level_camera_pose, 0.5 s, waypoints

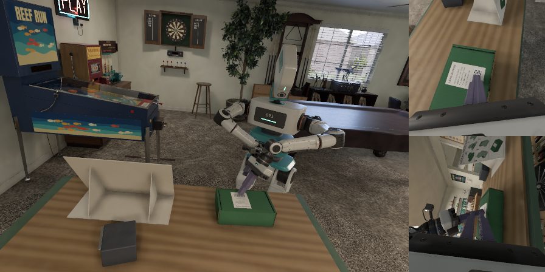R 264 588 991, -48 12 -87, 0 99 14, 13. L 230 630 875, -47 86 -19, -37 0 93, 0. Base. Camera 1548, 3 38 92, 100 -9 0
R566647498452512413500599514013 L557657469453586481463500593000 B500500500

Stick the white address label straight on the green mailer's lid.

R563643498452512413500599514053 L560650468453586481463500593040
